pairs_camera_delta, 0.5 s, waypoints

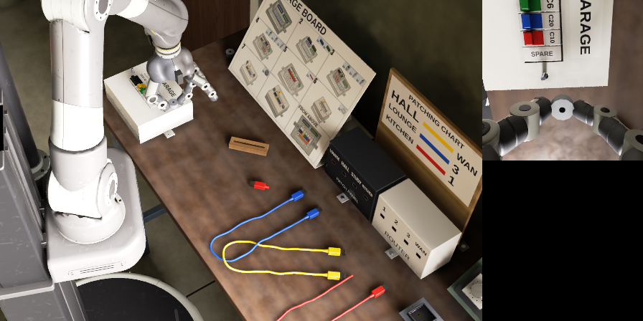R -172 -152 1901, 0 61 79, 89 -36 28, 20, tips 0 -23 176, 30 96 175, 0 20 177, -30 99 175. Camera 1521, 0 -62 -79

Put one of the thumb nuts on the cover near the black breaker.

position x=-84 y=-91 z=+55 rotation rx=-0.3 ry=-2.2 rz=-3.2 grip=-14 thumb thumb_x=+0 thumb_y=+9 thumb_z=-3 index index_x=+0 index_y=-3 index_z=+1 middle middle_x=+0 middle_y=-13 middle_z=-5 ring ring_x=+0 ring_y=-4 ring_z=+1
